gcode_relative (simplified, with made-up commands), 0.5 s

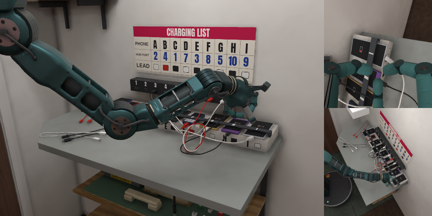R 699 -235 133, 58 -2 -82, -82 3 -58, 21, tips 0 -19 136, 16 9 136, -17 10 136. Base. Camera -91 -786 491, 58 75 -33, 78 -62 -3

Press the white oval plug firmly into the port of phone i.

G91 G1 X0.3 Y0.0 Z-41.5 A0.0 B0.0 C0.0 S22.0
